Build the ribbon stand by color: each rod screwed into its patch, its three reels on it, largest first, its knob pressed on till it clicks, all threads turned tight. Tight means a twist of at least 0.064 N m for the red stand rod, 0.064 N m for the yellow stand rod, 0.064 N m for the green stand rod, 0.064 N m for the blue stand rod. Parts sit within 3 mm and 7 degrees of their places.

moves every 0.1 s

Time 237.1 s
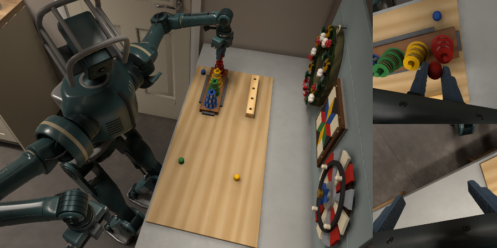C551 R435721328501600500547500588110e361679329 L543740554500600499565501576023e472704569

L502506515
L501503505
L500501500
hold
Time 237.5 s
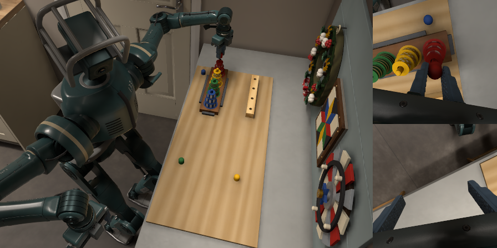C551 R435721328501600500547500588110e361679329 L543741558500600500565500576023e471704569

hold
L501501499
L502503498
L501506498
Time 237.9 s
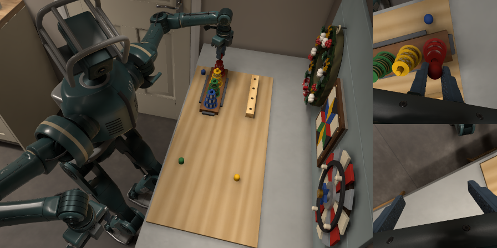C551 R435721328501600500547500588110e361679329 L543742558500600500565500576023e471703569

L500507499
L500508500
L500509500
L500509500
